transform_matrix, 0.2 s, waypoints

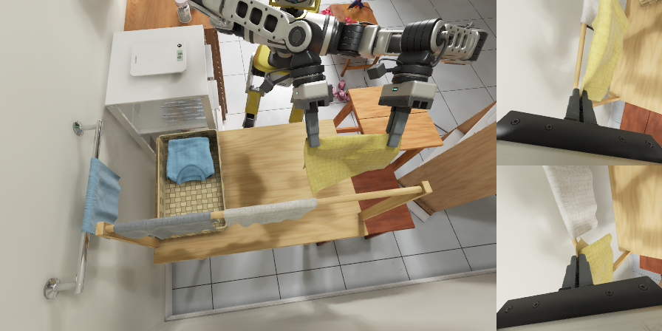R 542 134 412, 71 36 -60, -59 -15 -79, 3. L 497 301 412, 79 7 -61, -60 -16 -79, 3. Base. Camera 829 60 885, -38 -10 -92, -26 97 0
right matrix: 0.378 -0.593 0.711 0.542 -0.920 -0.154 0.360 0.134 -0.104 -0.790 -0.604 0.412; gripper: 0.003
left matrix: 0.150 -0.597 0.788 0.497 -0.985 -0.155 0.070 0.301 0.081 -0.787 -0.611 0.412; gripper: 0.003
base: 0.000 0.000 0.000

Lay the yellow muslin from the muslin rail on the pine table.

right matrix: 0.264 -0.659 0.705 0.520 -0.959 -0.100 0.266 0.110 -0.105 -0.746 -0.658 0.408
left matrix: 0.060 -0.660 0.749 0.492 -0.995 -0.096 -0.005 0.279 0.076 -0.745 -0.662 0.407
